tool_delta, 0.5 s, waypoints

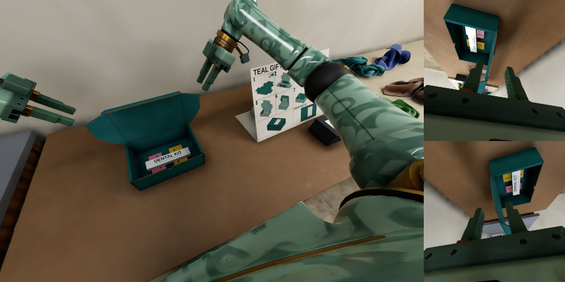R -30 277 468, -52 82 -23, 41 0 -91, 40. L -392 275 303, 53 81 25, -43 0 90, 40. Base. Head -25 52. Camera 526, 0 79 61, 100 0 0

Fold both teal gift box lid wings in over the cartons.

R512499555500500500460 L516496553500500498460 B500500500 E501500
